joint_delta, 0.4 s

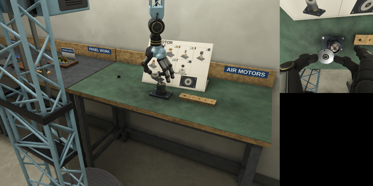R joints 28 66 1 114 27 0 34, 523 -234 133, 1 1 -100, 2 -100 -1, 44, tips 0 -36 160, 30 94 176, 0 31 160, -30 95 176. Torso joints 918. Camera -506 -778 625, 75 47 -47, 53 -85 -2

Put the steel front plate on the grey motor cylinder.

R513519484456547523547485t500522487i500500500m500468483r500501500
